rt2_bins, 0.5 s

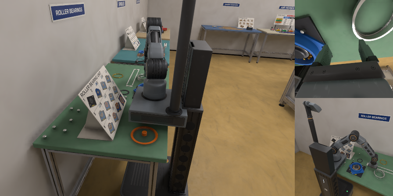R 155 -472 91, 0 1 -100, 0 -100 -1, 76. Base. Camera 8 1005 677, 8 -87 -49, -99 -12 5

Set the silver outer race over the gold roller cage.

0 136 61 106 128 128 128 49 128 128 128
